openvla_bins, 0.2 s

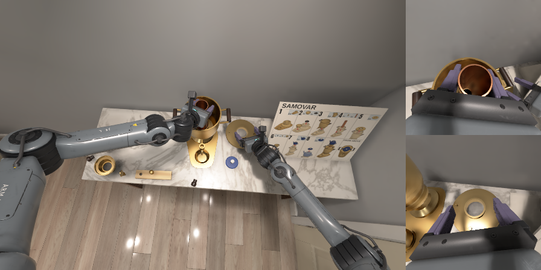R 206 -10 898, -21 -48 85, 96 -26 10, 88. L 5 -118 766, 35 -47 81, 90 40 -16, 56. Base. Head 5 69. Camera 917, 0 -36 -93

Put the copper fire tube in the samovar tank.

128 128 128 128 128 128 238 128 128 128 128 128 128 195 128 128 128 128 128
